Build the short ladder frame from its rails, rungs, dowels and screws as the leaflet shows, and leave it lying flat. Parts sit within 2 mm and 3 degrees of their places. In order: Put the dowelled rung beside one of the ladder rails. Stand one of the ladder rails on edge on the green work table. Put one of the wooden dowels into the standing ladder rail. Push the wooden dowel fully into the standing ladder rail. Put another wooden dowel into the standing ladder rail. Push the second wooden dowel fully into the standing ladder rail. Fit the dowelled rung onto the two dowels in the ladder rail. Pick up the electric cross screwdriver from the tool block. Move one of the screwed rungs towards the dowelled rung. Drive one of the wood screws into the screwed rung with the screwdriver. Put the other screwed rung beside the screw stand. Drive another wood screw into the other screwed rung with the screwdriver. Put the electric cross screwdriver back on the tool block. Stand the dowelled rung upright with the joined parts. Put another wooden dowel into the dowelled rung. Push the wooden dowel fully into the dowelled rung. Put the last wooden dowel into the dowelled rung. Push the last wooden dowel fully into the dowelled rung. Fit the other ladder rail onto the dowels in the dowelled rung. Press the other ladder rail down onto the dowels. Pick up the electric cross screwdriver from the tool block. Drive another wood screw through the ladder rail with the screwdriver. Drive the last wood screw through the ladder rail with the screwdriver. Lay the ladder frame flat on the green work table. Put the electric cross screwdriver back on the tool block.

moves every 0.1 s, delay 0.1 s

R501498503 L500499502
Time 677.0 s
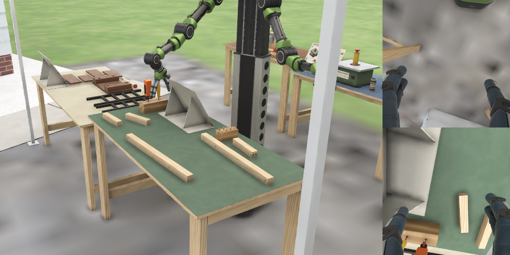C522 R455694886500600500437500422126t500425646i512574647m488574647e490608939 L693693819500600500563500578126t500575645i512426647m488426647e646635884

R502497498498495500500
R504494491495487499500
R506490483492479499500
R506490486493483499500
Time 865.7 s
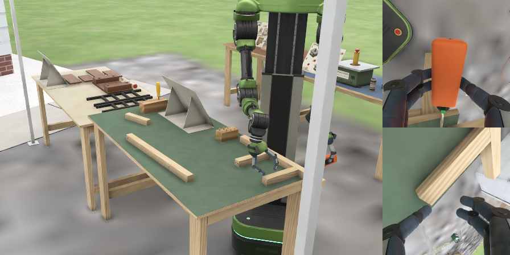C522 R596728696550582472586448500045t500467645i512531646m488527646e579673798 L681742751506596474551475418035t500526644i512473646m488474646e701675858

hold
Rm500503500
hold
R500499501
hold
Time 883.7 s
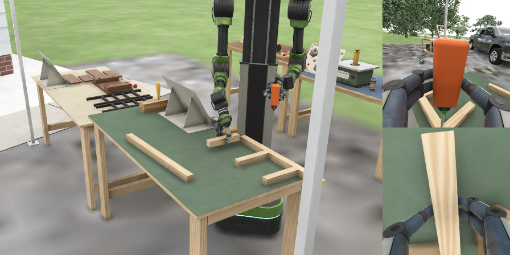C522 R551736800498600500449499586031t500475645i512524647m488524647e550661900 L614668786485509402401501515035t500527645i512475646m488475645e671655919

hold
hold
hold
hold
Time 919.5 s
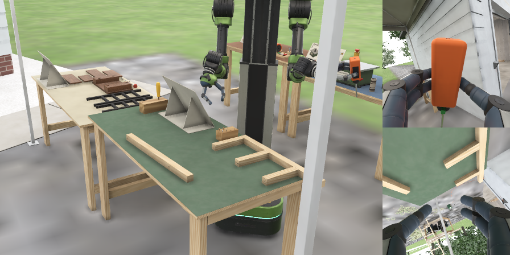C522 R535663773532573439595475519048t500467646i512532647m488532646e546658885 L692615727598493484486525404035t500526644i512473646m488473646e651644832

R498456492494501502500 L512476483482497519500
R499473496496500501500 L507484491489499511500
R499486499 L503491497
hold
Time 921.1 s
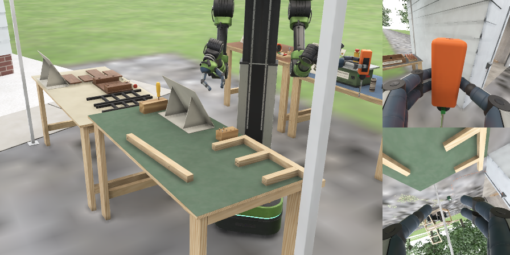C522 R533649771529569434596478520048t500467646i512532647m488532646e545657882 L696608721598510486486502401035t500526644i512473646m488474646e651638827

B473490490
B467488488
B461486485
B455484483
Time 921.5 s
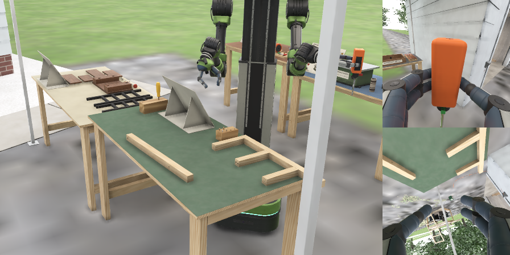C522 R527649786527569433596478517048t500467646i512532647m488532646e542657899 L688608732598510483483501402035t500526644i512473646m488474646e646638839

B450482481
B445481479
B441479477
R500499503 B437478476
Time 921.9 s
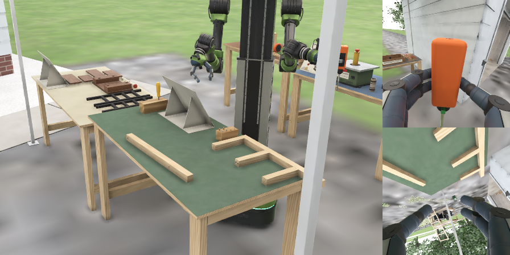C522 R517649813523569432597478511048t500467646i512532647m488532646e538657926 L674608750597510477477502403035t500526644i512473646m488474646e638638861

B435477475
B432477474
B430476474
B428475473
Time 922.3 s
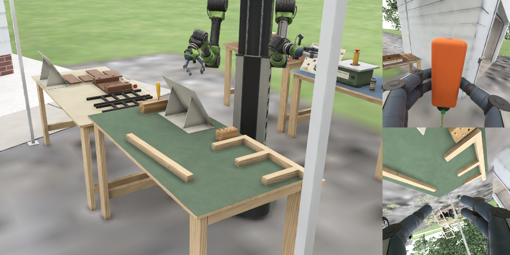C522 R506649850518569430598478504048t500467646i512532647m488532646e536657961 L658608775595510470470501405035t500526644i512473646m488474646e631638888

B428475473
B429476473
B430476473
B431476474
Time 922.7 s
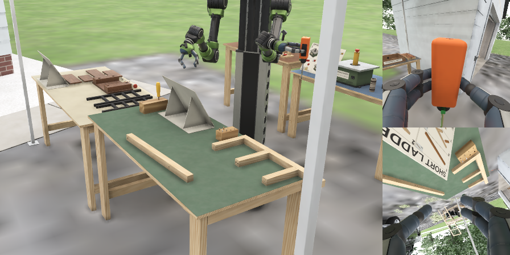C522 R498649889513569429598478497048t500467646i512532647m488532646e536657998 L643608803592510463463501407035t500526644i512473646m488474646e625638918

B434477475
B437478476
B440479477
B444480479
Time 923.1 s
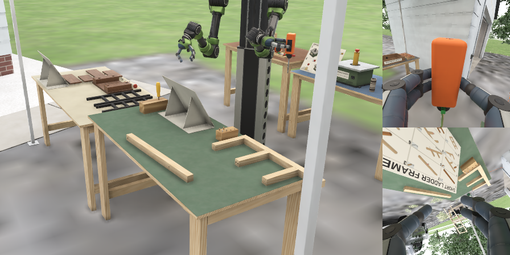C522 R493649926508569428597478490048t500467646i512532647m488532646e538657999 L632608830589510456456501410035t500526644i512473646m488474646e622638945

B449482480
B454484482
B460486485
B466488487
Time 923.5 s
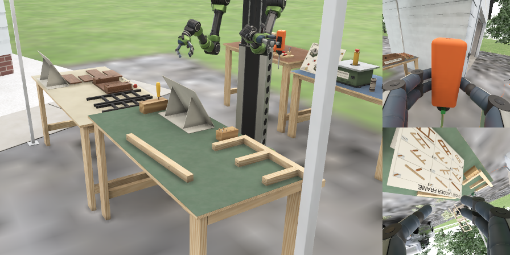C522 R490649955504569428596478484048t500467646i512532647m488532646e542657999 L624608851587510451451501413035t500526644i512473646m488474646e620638964

B473490489
Lt500467486m500532486 B479492492
B486495495
B492497497
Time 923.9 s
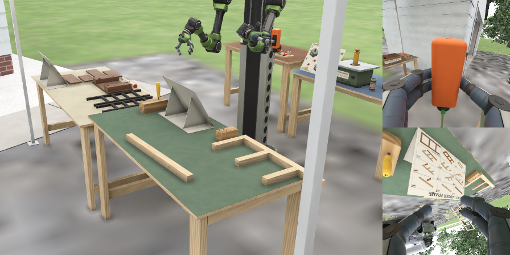C522 R490649969502569428596478481048t500467646i512532647m488532646e544657999 L621608861585510449449501414035t500526644i512473646m488474646e620638974

B498497498
B502493497
B504486495
B505478491
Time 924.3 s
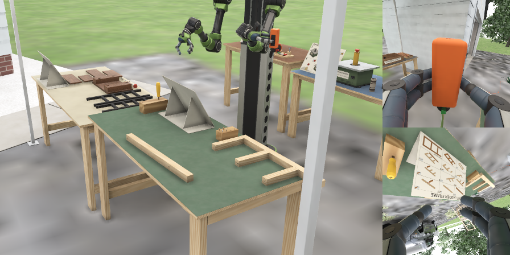C522 R488649971501569428596479480048t500467646i512532647m488532646e541657999 L618608862585511448448501415035t500526644i512474646m488474646e617638976

B506470488
B508463485
B509457483
B510451480
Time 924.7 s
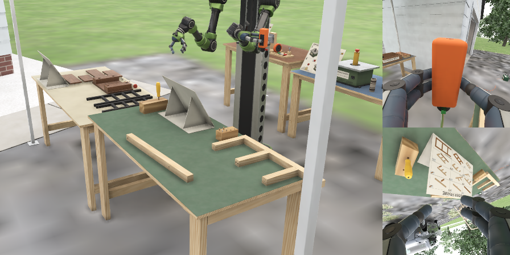C522 R472648982498569428595479477048t500467646i512532647m488532646e527657999 L597608868583510445445501417035t500526644i512474646m488474646e599638982

B511446478
B512441476
B512437475
B513433473
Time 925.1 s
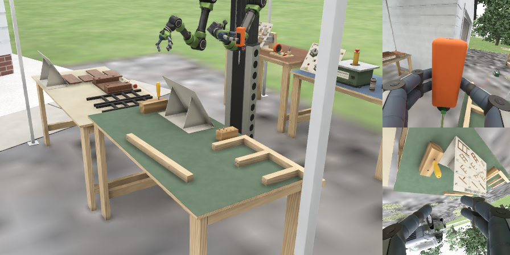C522 R445649999493569428593479471048t500467646i512532647m488532646e505657999 L562608879579511440439501420035t500526644i512474646m488474646e570638993

B513431472
B514429471
B514428471
B514427471
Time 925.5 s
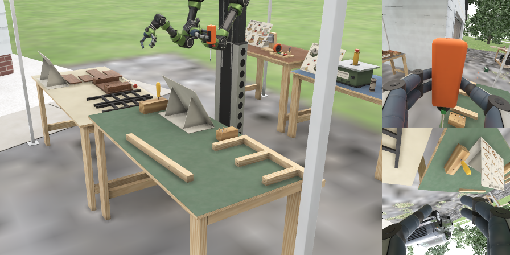C522 R412649999488569429591478463048t500467646i512532647m488532646e480657999 L519608897574510434433501426035t500526644i512474646m488474646e536638999

B514428471
B514430471
B513432472
B512435474
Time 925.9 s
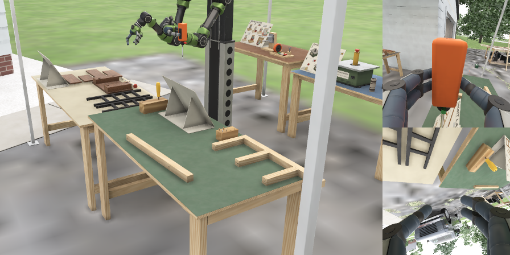C522 R381649999482569430587478456048t500467646i512532647m488532646e456657999 L477608919568510428427501431035t500526644i512474646m488474646e504638999

B512439475
B512443477
B511448479
B509454482
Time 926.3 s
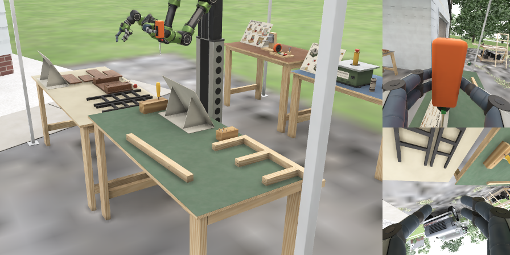C522 R357649999477569431584478450048t500467646i512532647m488532646e438657999 L443608940563510423423501437035t500526644i512474646m488474646e478638999

B508460484
B507467486
B506474489
B504482492
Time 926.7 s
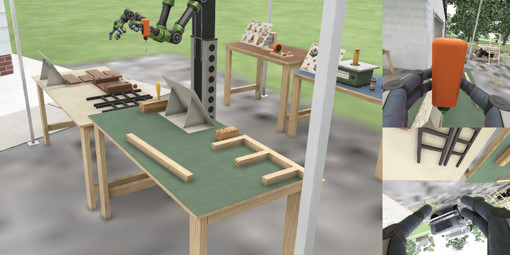C522 R342649999474569432581478446048t500467646i512532647m488532646e428657999 L421608955559510420420501440035t500526644i512474646m488474646e464638999

B502489496
hold
hold
hold
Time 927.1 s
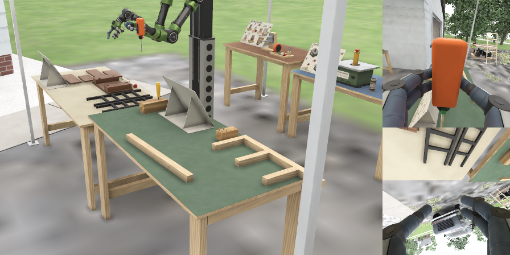C522 R339649999473569433581478445048t500467646i512532647m488532646e427657999 L417608958559510420419501441035t500526644i512474646m488474646e461638999

hold
hold
hold
hold
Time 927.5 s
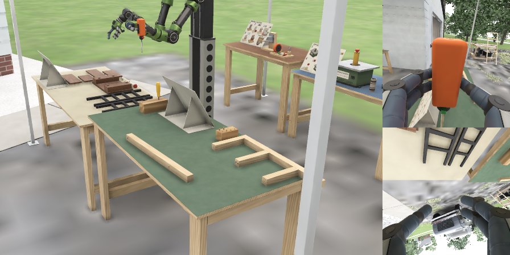C522 R340649999473569433581478445048t500467646i512532647m488532646e427657999 L417608957559510420419501441035t500526644i512474646m488474646e461638999

hold
hold
hold
R501501501 L501500501
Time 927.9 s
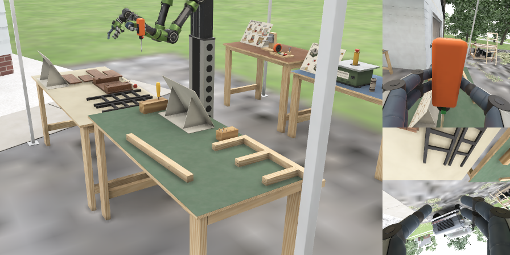C522 R339649999473569433581478445048t500467646i512532647m488532646e427657999 L417608958559510420419501441035t500526644i512474646m488474646e461638999

R501504501e498504499 L501503502e498503499
R500509502e498509499 L500508502e498508499
R501514502e498516499 L501513502e498515499
R501519501e498520499 L501518501e498519499
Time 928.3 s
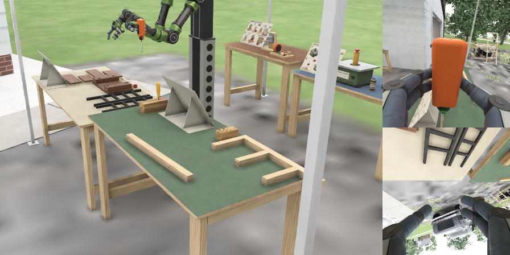C522 R339651999473569433581478445048t500467646i512532647m488532646e427659999 L417610958559510420419501441035t500526644i512474646m488474646e461641999

R501524501e499524499 L501523501e499523499
R501529501e500526500 L501528501e500525500
R501530501e501527501 L501529502e500526500
R501530501e501526501 L501528502e500526500
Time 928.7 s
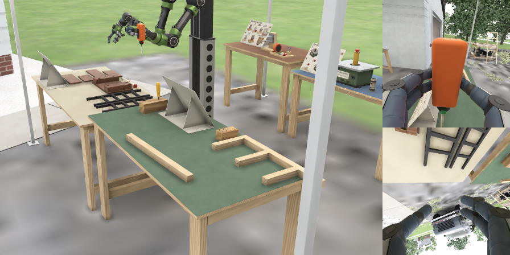C522 R339660999473569433581478445048t500467646i512532647m488532646e427668999 L417619958559510420419501441035t500526644i512474646m488474646e461650999

R501527501e500526500 L501526502e499525500
R501526502e499525499 L501525501e499525499
R501525502e499526499 L501524501e499525499
R501526501e499526499 L501524501e499525499
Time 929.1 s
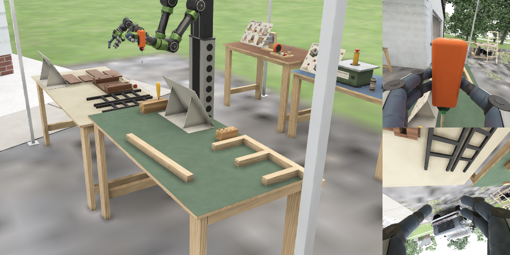C522 R339670999473569433581478445048t500467646i512532647m488532646e427677999 L417629958559510420419501441035t500526644i512474646m488474646e461659999

R501525501e498526499 L501523502e498525499
R501525501e498526499 L501524502e499525499
R501524501e498526499 L501524502e498525499
R501526501e499526499 L501525501e499525499
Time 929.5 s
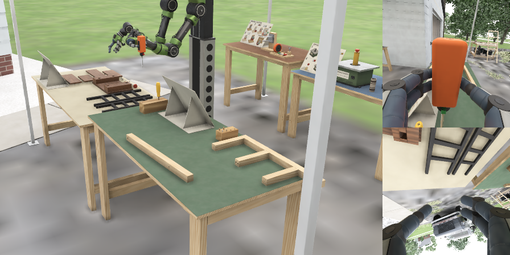C522 R339679999473569433581478445048t500467646i512532647m488532646e427687999 L417638958559510420419501441035t500526644i512474646m488474646e461668999

R501525501e498526499 L501524501e499525499
R501526501e499526499 L501525501e499525499
R501525501e498525499 L501524501e498525499
R500525501e499526499 L501524502e499525499
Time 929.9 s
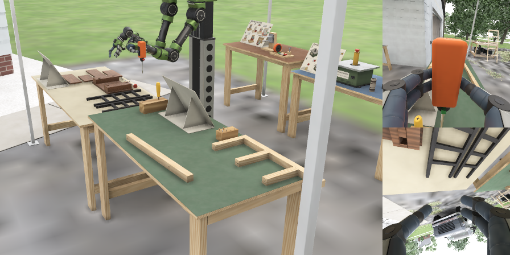C522 R339688999473569433581478445048t500467646i512532647m488532646e427696999 L417647958559510420419501441035t500526644i512474646m488474646e461677999

R500526502e499526499 L501524502e499525499
R500526502e499526499 L501525502e499525499
R501526501e499526500 L501525501e499525499
R501525501e499526499 L501524501e499525499
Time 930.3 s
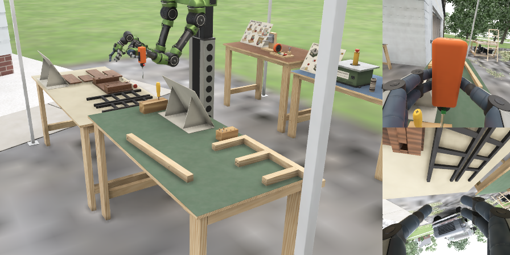C522 R339697999473569433581478445048t500467646i512532647m488532646e427705999 L417656958559510420419501441035t500526644i512474646m488474646e461686999

R501525501e499526499 L501524501e499525499
R501525501e499526499 L501524501e499525499
R501524501e498526499 L501524501e499525499
R501525501e499526499 L501524501e499525499
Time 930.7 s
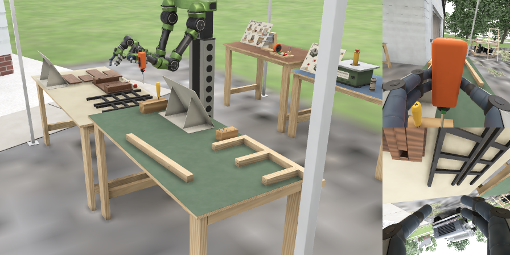C522 R339706999473569433581478445048t500467646i512532647m488532646e427714999 L417666958559510420419501441035t500526644i512474646m488474646e461695999

R501525501e499526499 L501524501e499525499
R501525501e498525499 L501523502e498524499
R501521501e497525498 L501520502e498523499
R501516501e496521497 L501515502e497520498
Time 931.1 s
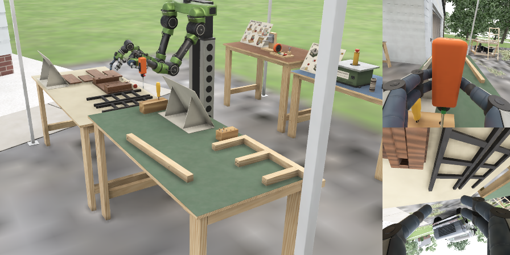C522 R339715999473569433581478445048t500467646i512532647m488532646e427723999 L417674958559510420419501441035t500526644i512474646m488474646e461704999

R500509501e496514498 L501509501e498513498
R500504501
L501500501
hold
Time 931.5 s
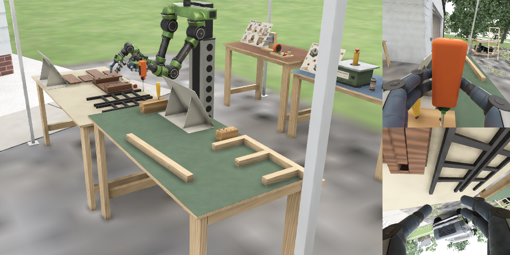C522 R339718999473569433581478445048t500467646i512532647m488532646e426727999 L417678958559510420419501441035t500526644i512474646m488474646e461708999

hold
L501499500
L506497493501498500500
L513497485502497500500
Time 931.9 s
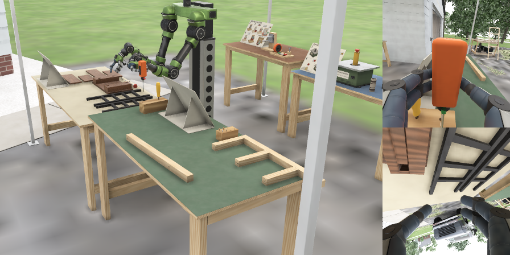C522 R339719999473569433581478445048t500467646i512532647m488532646e426727999 L418678957559511420419502441035t500526644i512474646m488474646e461707999

L520504477501498501500
L524515473499500501500
L520524478498502501500
L514526486499503500500
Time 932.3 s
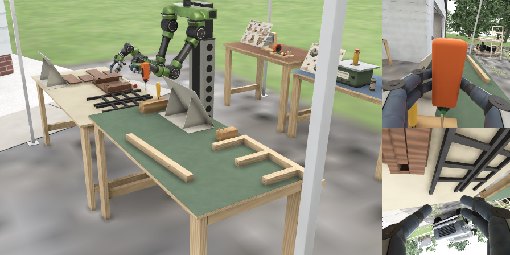C522 R339719999473569433581478445048t500467646i512532647m488532646e426727999 L425682949560511421420501440035t500526645i512474646m488474646e464708999

L507518495
hold
hold
hold
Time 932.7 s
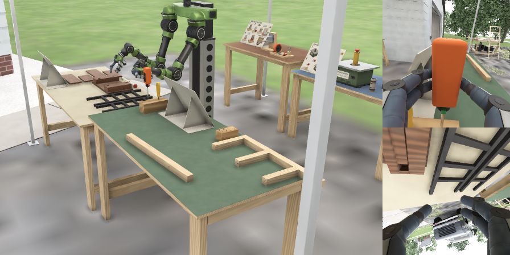C522 R339719999473569433581478445048t500467646i512532647m488532646e426727999 L426687947558511419419501442035t500526645i512474646m488474646e467710999

hold
hold
Lt500467487i500531487m500532485
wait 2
L501504501499501499500t500465485i500529488m500530486
